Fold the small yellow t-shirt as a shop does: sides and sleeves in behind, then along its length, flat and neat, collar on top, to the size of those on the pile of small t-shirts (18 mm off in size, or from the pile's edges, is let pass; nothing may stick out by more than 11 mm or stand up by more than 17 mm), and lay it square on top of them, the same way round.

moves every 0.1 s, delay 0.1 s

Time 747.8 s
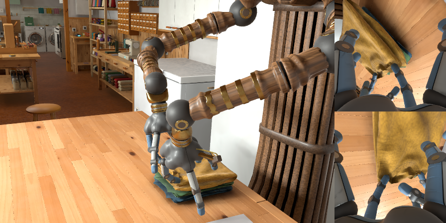C516 R504622532518596477463485408196t500358658i614500677m500620674r483500679e488535651 L516622502508589545536539415195t500641658i615500677m500379673r483500679e604513462

R498500499 L500500498
R498499498 L500499498e494500503
R498499498 L500499498
R498499498 L500499498
R498500499 L500500498
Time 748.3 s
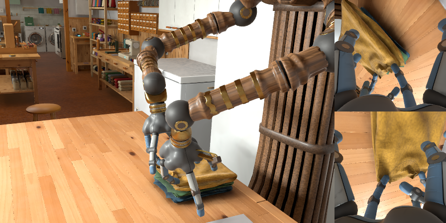C516 R503622531518596477463485408196t500358658i614500677m500620674r483500678e488535649 L516622500508589545536539415195t500641658i615500677m500379673r483500679e604513462

R498500499 L500499498
R498499498 L500499498
R498499498 L500499498
R499499498 L500500498
R499500498 L499500498
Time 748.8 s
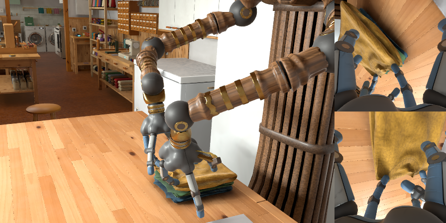C516 R501622529518596477463485408196t500358658i614500677m500620674r483500678e488535648 L515623499508589545536539415195t500641658i615500677m500379673r483500679e604513462

R498500498 L499499498
R498499499 L500499499
R499499500
L501499500
hold
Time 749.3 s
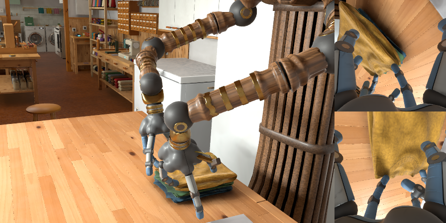C516 R500623528518596477463485408196t500358658i614500677m500620674r483500678e488535647 L515622498508589545536539415195t500641658i615500677m500379673r483500679e603513462

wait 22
R500499500
R500498500 L500498500
R501496501 L500496500
R501494502 L501494501
R501493502 L502492502
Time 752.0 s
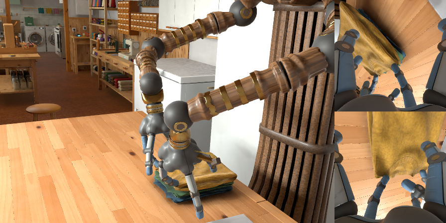C516 R500621528518596477463485408196t500358658i614500677m500620674r483500679e488534647 L515622497508589545536539415195t500641658i615500677m500379673r483500679e604512462

R501492501 L501491502
R501493501e499495496 L501492501
R501494501e499495497 L501494501
R502496502e499498498 L502496502
R503498503 L503498503
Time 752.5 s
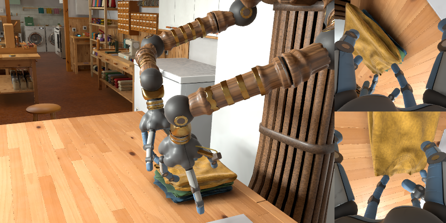C516 R501618528518596477463485408196t500358658i614500677m500620674r483500679e487532648 L515618498508589545536539415195t500641658i615500677m500379673r483500679e604510461

R506498505 L504498503
R509498507 L505498504
R511499508 L507499505e500499500
R511499508 L507499505e500499500
R509499508 L505498505e498502501
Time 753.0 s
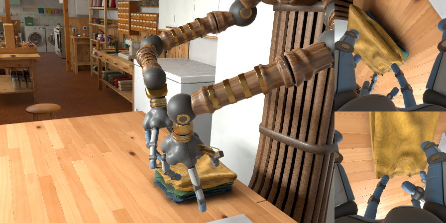C516 R505618531518596477463485408196t500358658i614500677m500620674r483500679e487532651 L517618499508589544536539415195t500641658i615500677m500379673r483500679e606509460

R507500506 L504499504e499502501
R504500504 L503500503e496504502
R503501502 L502501502e497504502
R502502501 L502502502e497504502
R503503502 L502503502e495506503
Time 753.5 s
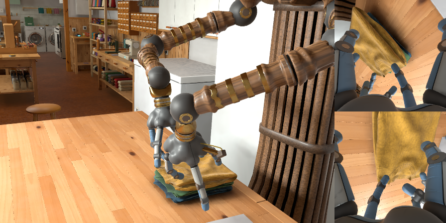C516 R507618533518596477463485408196t500358658i614500677m500620674r483500679e487533652 L519618500508589545536539415195t500641658i615500677m500379673r483500679e607509460

R502504502 L502504501e495506503
R502506502 L502506501e496507503
R502507501 L501507502e494509504
R501506501 L501507501e495507504
R501506501 L501506501500500500500
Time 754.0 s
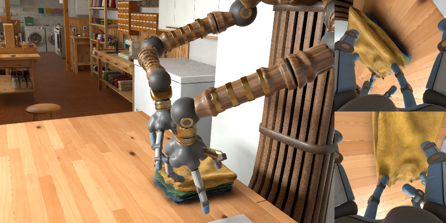C516 R508621533518596477463485408196t500358658i614500677m500620674r483500679e488535652 L519621501508589545536539415195t500641658i615500677m500379673r483500679e607511460

R501505501 L501504501
L501503501
R500501501
L501501501
hold
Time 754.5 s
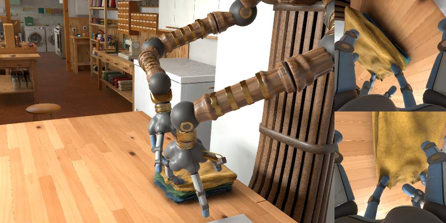C516 R508623533518596477463485408196t500358658i614500677m500620674r483500678e488535652 L519623501508589545536539415195t500641658i615500677m500379673r484499679e607512460

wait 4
R500501500 L501501501
hold
L500501500
R500500500
R499500500 L501501500
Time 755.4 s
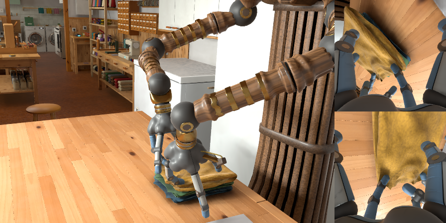C516 R508623533518596477463485408196t500358658i614500677m500620674r484500678e488536652 L519623500508589545536539415195t500641658i615500677m500379673r485499678e607513461

R499500499 L501500499
R499500499
R498500498 L500500499
R498500498 L500500498
R498500498 L500500498
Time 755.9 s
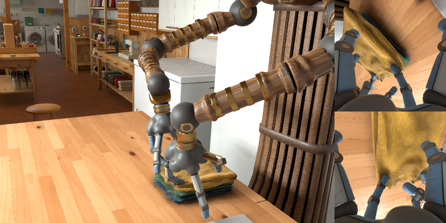C516 R506623532518596477463485408196t500358658i614500677m500620674r484499678e488536650 L519623500508589545536539415195t500641658i615500677m500379673r485498678e607513461

R498500499
R499500500 L501500500
L501500500
hold
hold
hold
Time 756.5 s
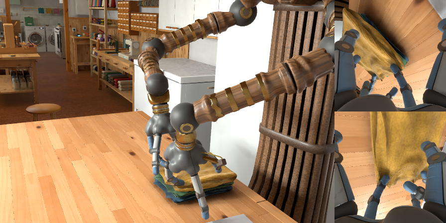C516 R506623531518596477463485408196t500358658i614500677m500620674r484499678e488536650 L519623499508589545536539415195t500641658i615500677m500379673r485498678e607513461

hold
hold
hold
R500500500
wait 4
R500500501 L500500500
R499500500
R499500499 L500500499
R499500499
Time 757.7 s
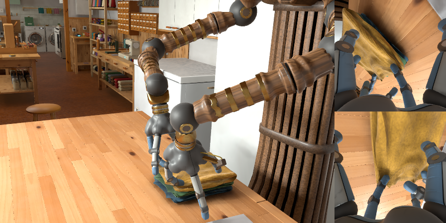C516 R505623531518596477463485408196t500358658i614500677m500620674r484499678e488536649 L519623498508589545536539415195t500641658i615500677m500379673r485498678e606513461

R498500499 L500500499
R498500499
R499500499 L500500499
R499500499
R499500499 L500500499
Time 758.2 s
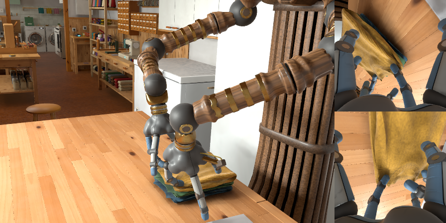C516 R504624530518596477463485408196t500358658i614500677m500620674r484499678e488536649 L518623498508589545536539415195t500641658i615500677m500379673r485498678e606514461

R499500499
R499499499 L500500499
R499499499
R499500500
hold
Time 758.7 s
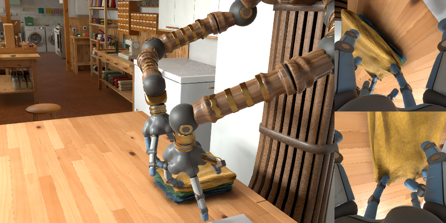C516 R503624529518596477463485408196t500358658i614500677m500620674r484499678e489536648 L518624497508589545536539415195t500641658i615500677m500379673r485498678e606514461

hold
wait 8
R501499501
R501497501
R500495501
R500494501e498495497
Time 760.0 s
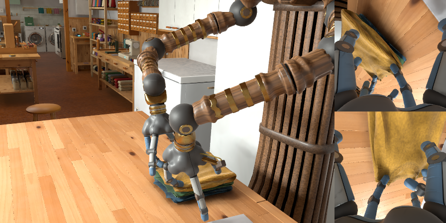C516 R503623529518596477463485408196t500358658i614500677m500620674r484500678e488535648 L518624497508589545536539415195t500641658i615500677m500379673r485498678e606514461

R501492501
R501491501
R501493502
R501495503
R502497504
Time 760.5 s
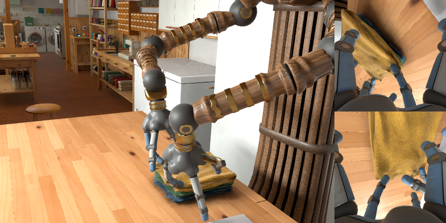C516 R503619530518596477463485408196t500358658i614500677m500620674r483500678e487533649 L518624497508589545536539415195t500641658i615500677m500379673r485498678e606514461

R504498506
R506499508
R506499509
R505500509
R505500507
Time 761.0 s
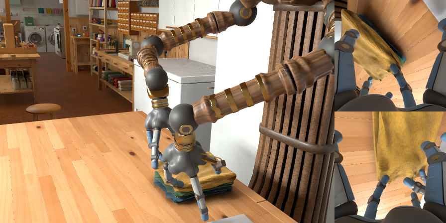C516 R505619533517596477463485408196t500358658i614500677m500620674r483500678e487533652 L518624497508589545536539415195t500641658i615500677m500379673r485498678e606514461

R504500505
R503500503
R502502502
R502503502
R502505502
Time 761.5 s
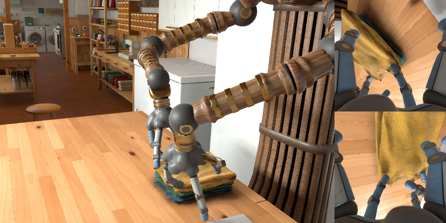C516 R507619535518596477463485408196t500358658i614500677m500620674r483500678e487534654 L518624497508589545536539415195t500641658i615500677m500379673r485498678e606514461

R502506502
R502507502e501502497
R501507501e501501497
R501506501
R501505501
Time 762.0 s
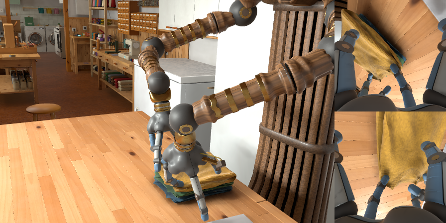C516 R507623535518596477463485408196t500358658i614500677m500620674r483500678e488535654 L518624497508589545536539415195t500641658i615500677m500379673r485498678e606514461

R501504501
R501503501
hold
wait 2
R502502500500500499500
hold
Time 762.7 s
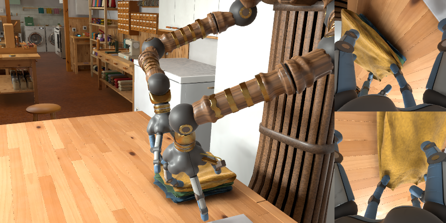C516 R507624535518596477463485408196t500358658i614500677m500620674r485501677e488536654 L518624497508589545536539415195t500641658i615500677m500379673r485498678e606514461

hold
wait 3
R501502500
hold
R500502499
hold
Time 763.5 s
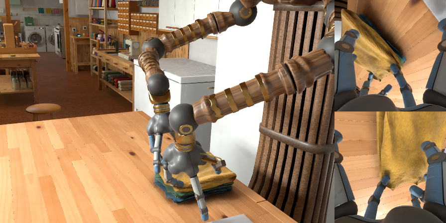C516 R506624535518596477463485408196t500358658i614500677m500620674r486500677e488536653 L518624497508589545536539415195t500641658i615500677m500379673r485498678e606514461

R500501499
R499501499
R499502499
R499501499
R499501498
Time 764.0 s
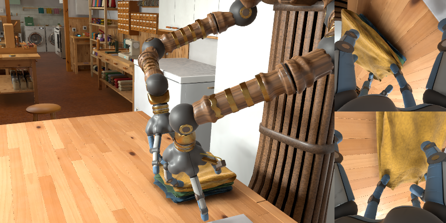C516 R506624534518596477463485408196t500358658i614500677m500620674r487498676e488536653 L518623497508589545536539415195t500641658i615500677m500379673r485498678e606514461

R499501498
R499501499
R498501499
hold
R499501499
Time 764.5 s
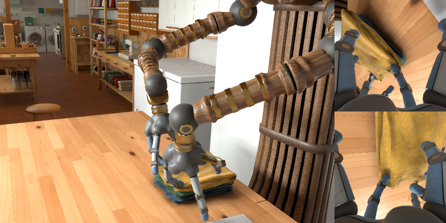C516 R505624534518596477463485408196t500358658i614500677m500620674r488498676e488536652 L518624497508589545536539415195t500641658i615500677m500379673r485498678e606514461

hold
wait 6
R500500500
R499500499
R498501499
R499501499
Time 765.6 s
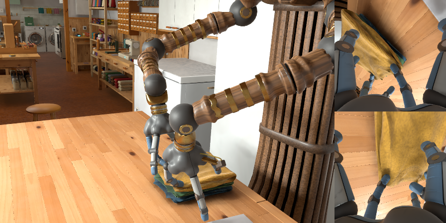C516 R504624533518596477463485408196t500358658i614500677m500620674r488498675e488536652 L518624497508589545536539415195t500641658i615500677m500379673r485498678e606514461

R499500499
R499500499
R498501499
hold
R499500499
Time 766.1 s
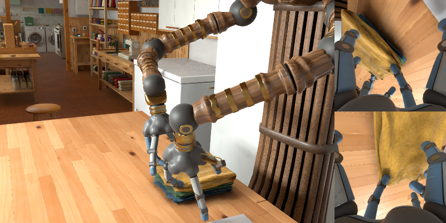C516 R503624532518596477463485408196t500358658i614500677m500620674r488498675e488536651 L518624497508589545536539415195t500641658i615500677m500379673r485498678e606514461

R499500499
hold
R499501500
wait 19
R500500501 L501499500
R500499501
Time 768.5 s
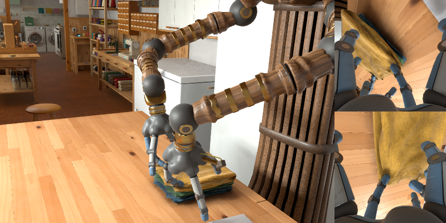C516 R503624532518596477463485408196t500358658i614500677m500620674r488498676e488536650 L518623497508589545536539415195t500641658i615500677m500379673r485498678e606514461

R500498501 L500497501
R500496500 L500496501
R500495500 L501495501
R500493501 L501494501
R500491501 L501492501e496496501
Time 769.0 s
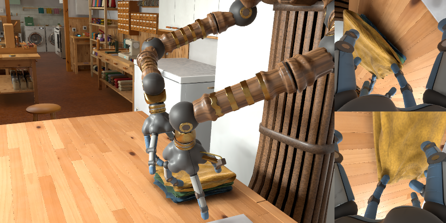C516 R503622532518596477463485408196t500358658i614500677m500620674r484500678e488535651 L518622497508589545536539415195t500641658i615500677m500379673r483500679e607513460

R501490501e497493497 L501490502e496494501
R502490501 L500489502
R501489501 L500489501
R500488501500498500500 L501489501500501500500
R500488501500495500500 L502488501499503501500
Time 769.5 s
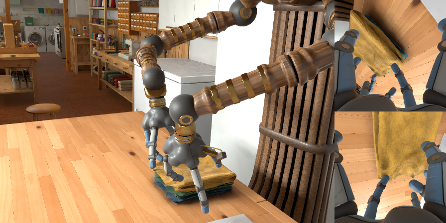C516 R503617532518596477464485408196t500358658i614500677m500620674r483500678e486532651 L518616497509589545535539415195t500641658i615500677m500379673r483500679e607509459

R501488502500493500500 L502488501499504502500
R501487502500493500500 L503487500499504502500
R500486502500494500500 L504487499499503502500e498491499
R500486503500494500500 L504487499499503502500
R500486504500493500500 L505486499499504502500
